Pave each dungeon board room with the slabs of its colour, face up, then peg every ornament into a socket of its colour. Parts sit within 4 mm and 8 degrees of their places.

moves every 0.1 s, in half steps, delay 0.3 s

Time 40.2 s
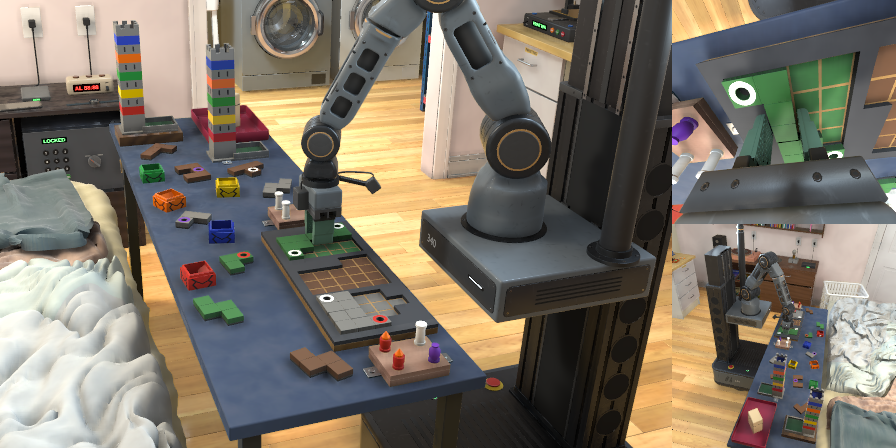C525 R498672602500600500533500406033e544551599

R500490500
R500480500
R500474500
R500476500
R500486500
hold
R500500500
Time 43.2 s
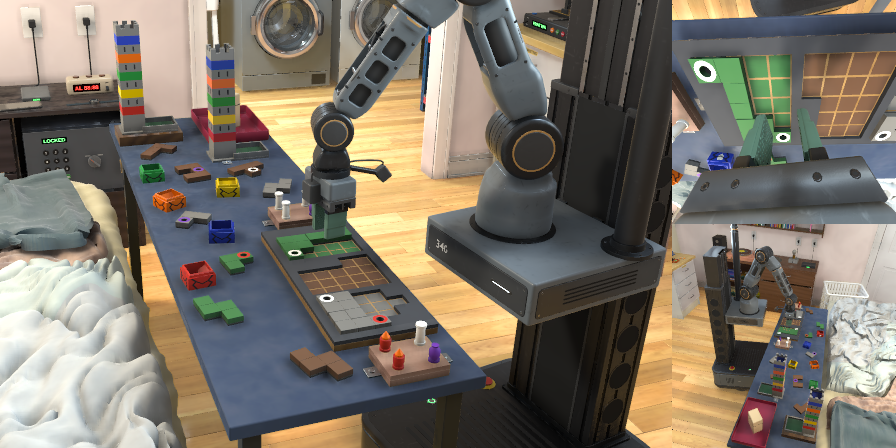C525 R504662584500600500551500414033e559547591

B489499572
B488499576
B488499579
B488499582
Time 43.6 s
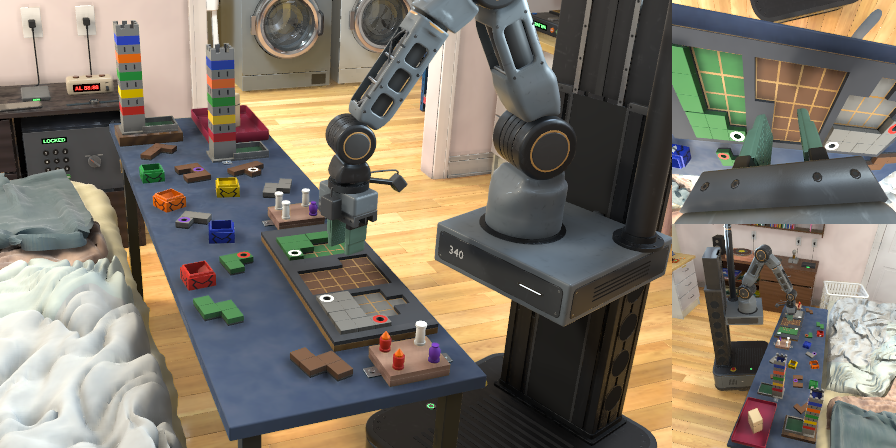C525 R513662569500600500567500425033e566547585

B488499585
B487499586
B487499587
B487499588
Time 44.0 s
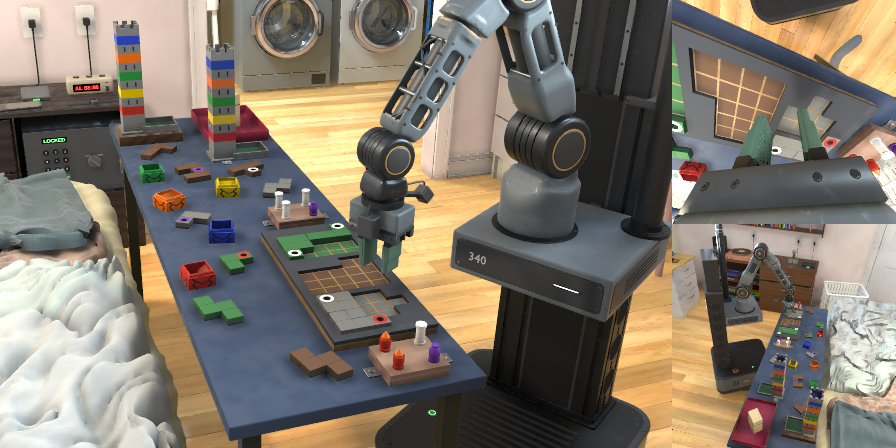C525 R528662552500600500582500443033e575547580

R501500499 B487499589
B486499588
B487499587
B487499586
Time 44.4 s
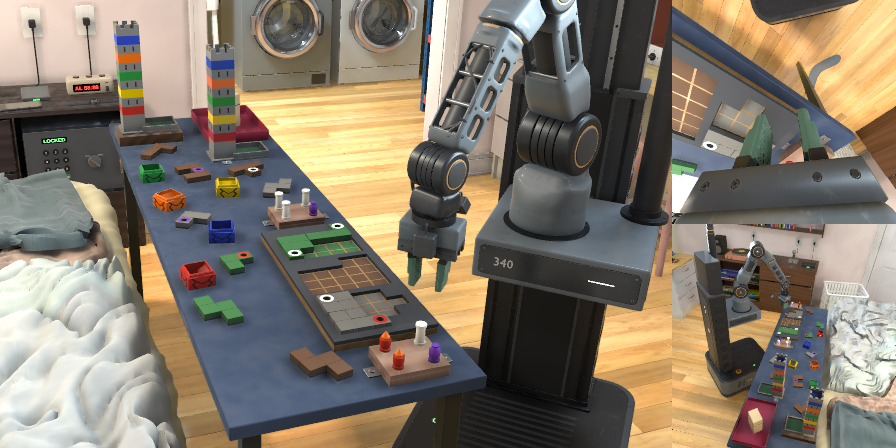C525 R548662538500600500594500466033e586547578

B487499585
B488499582
B488499580
B489499577
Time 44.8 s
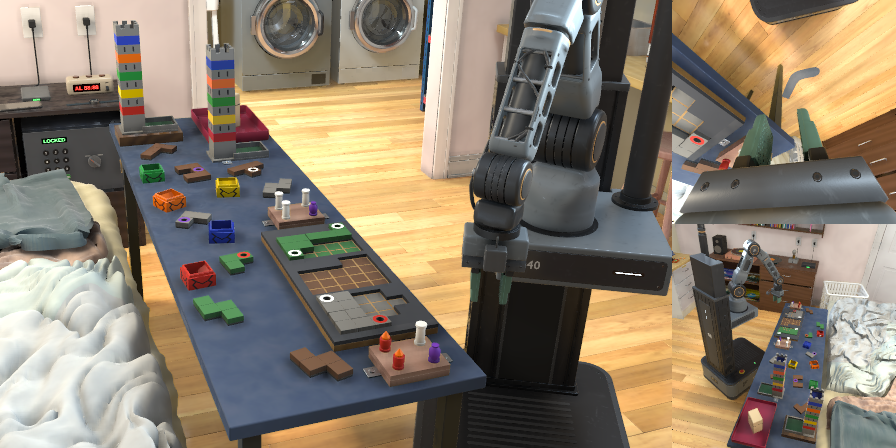C525 R571662530500600500600500491033e598547578

B489499573
R498500500 B490499569
B490499564
B491499559
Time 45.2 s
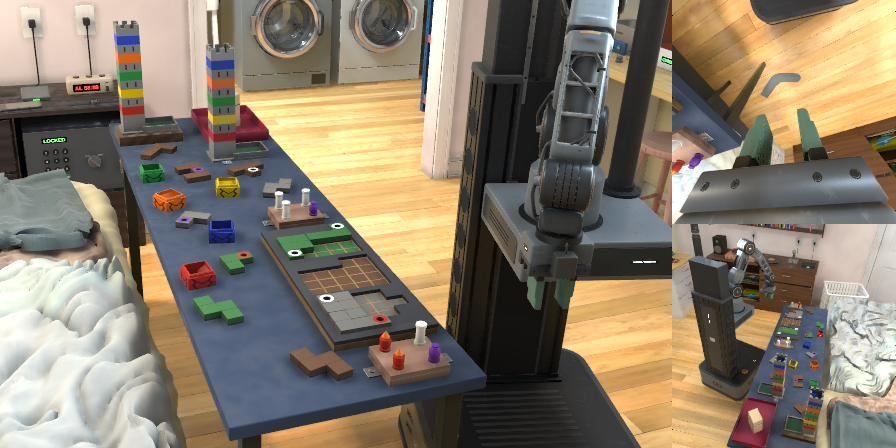C525 R593662528500600499599500514033e608547581

B491499554
B492499550
B493499544
B495499538
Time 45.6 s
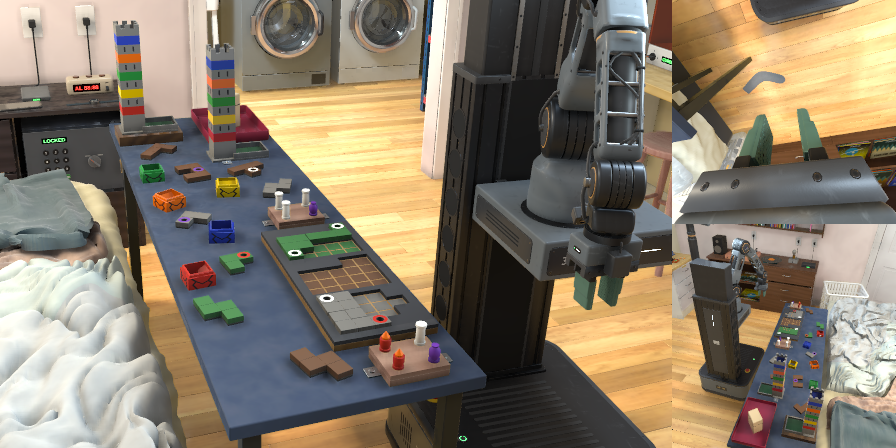C525 R611662530500600499595500532033e615547585

B496499532
R498500500 B496499526
B497499520
B498499513
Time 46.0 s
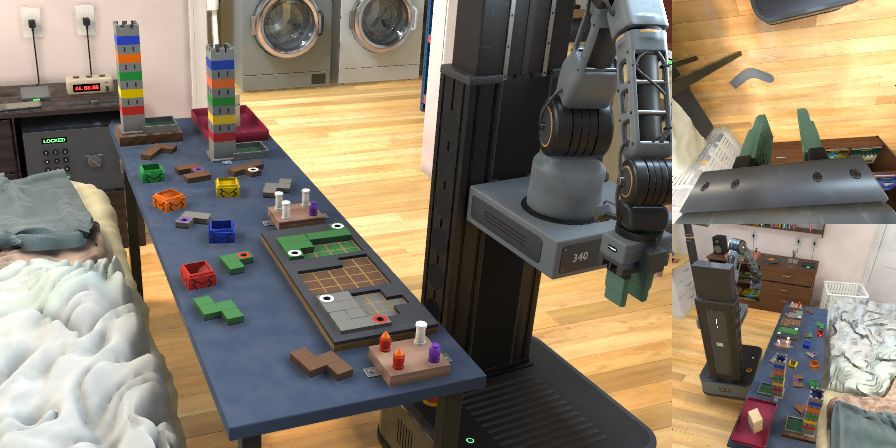C525 R622662533500600499590500544033e620547588

B499499507
hold
hold
hold
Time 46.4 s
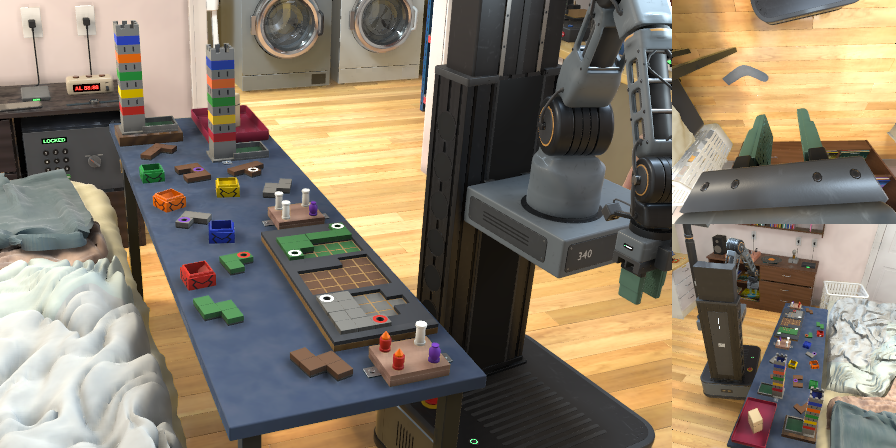C525 R627662535500600500587500549033e621547589

B499500500
B495500500
B490500499
B485500498
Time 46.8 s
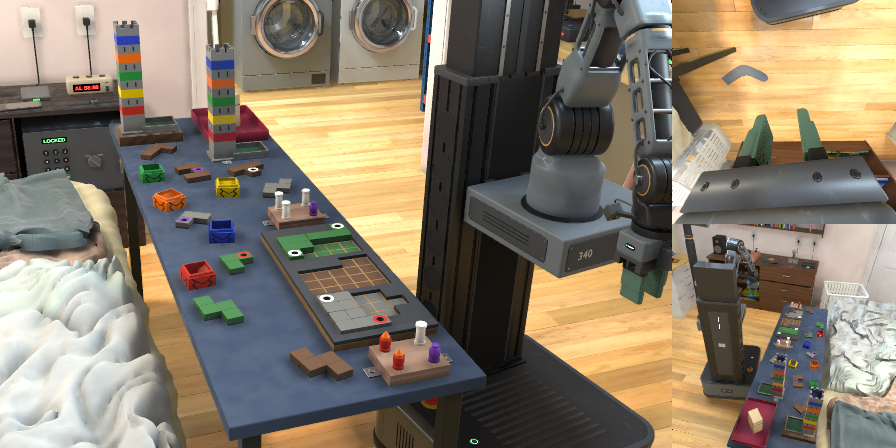C525 R627662535500600500587500549033e621547589

B480500496
B474500495
B469500493
B465501492
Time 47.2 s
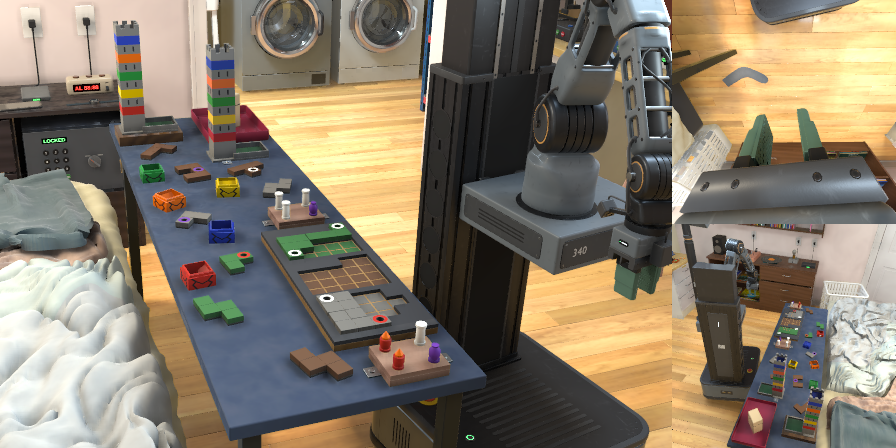C525 R624662540500600500587500549033e618547594

B460501492
B456501494
B451501495
B448501494
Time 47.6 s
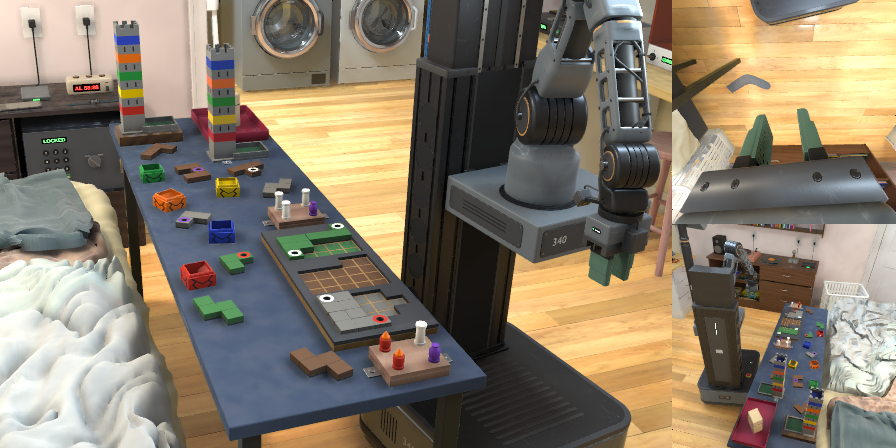C525 R615662553500600500588500548033e610547607

B444501495
B440501495
B437501495
B435501495
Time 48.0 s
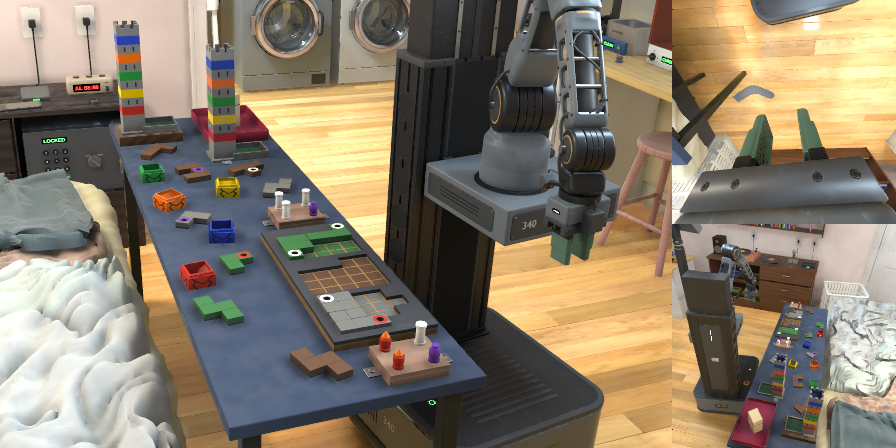C525 R603662572500600500588500547033e599547626

B432501495
B430501495
B428501495
B426500495
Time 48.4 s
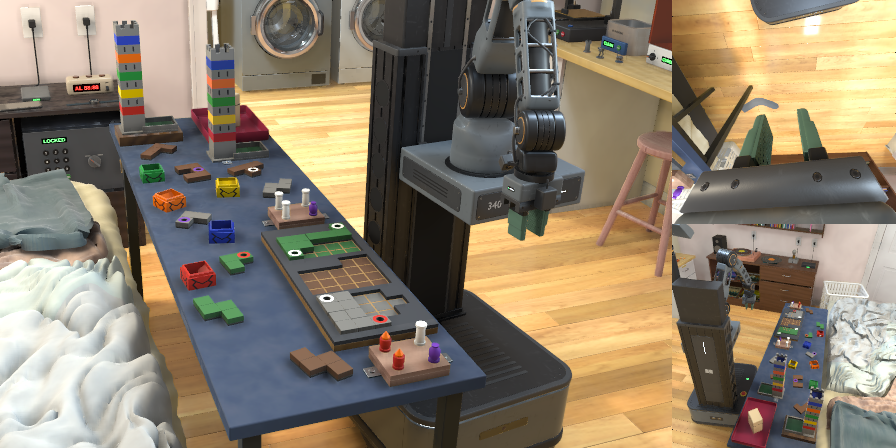C525 R589662597500600500589500545033e585547651

B425500494
B424501493
B424501492
B424501494
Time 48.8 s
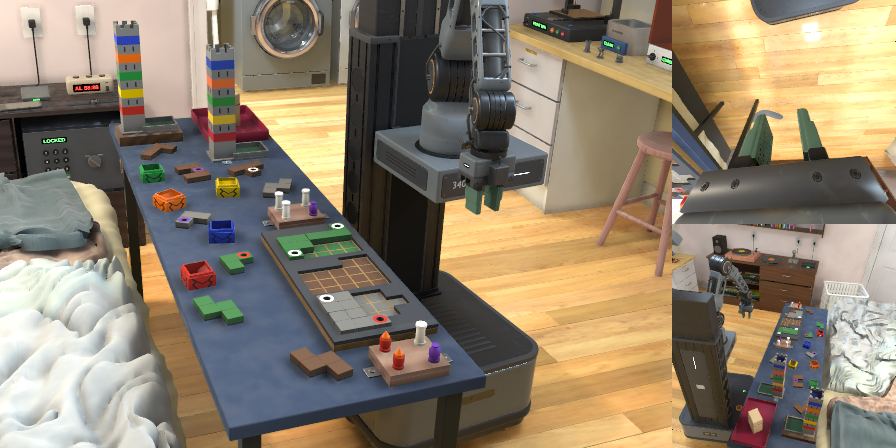C525 R573662625500600500590500544033e571547679

B424500495
B425500494
B426501493
B428501492
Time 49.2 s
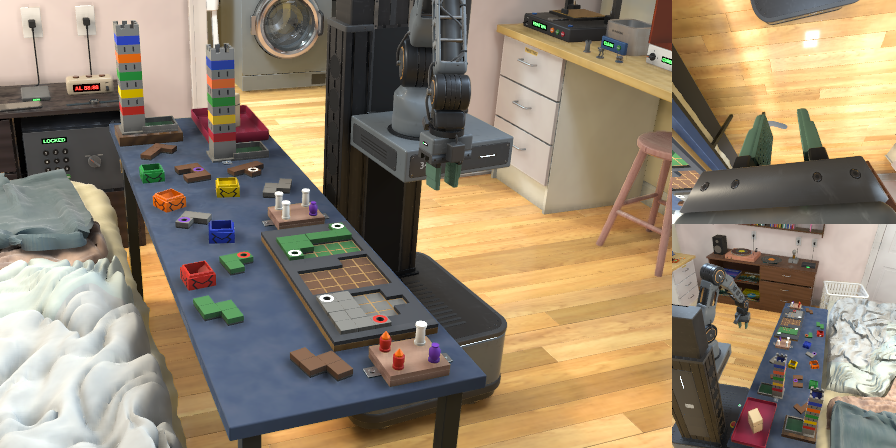C525 R557662654500600500591500541033e556547708

B430501494
B432500496
B434500495
B436500494
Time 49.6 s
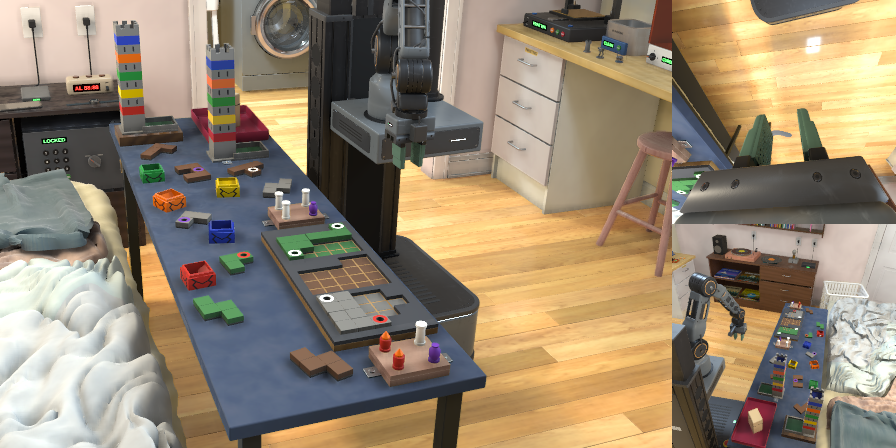C525 R543662682500600499592500540033e542547737

B439500493
B443500494
B448500495
B451500495
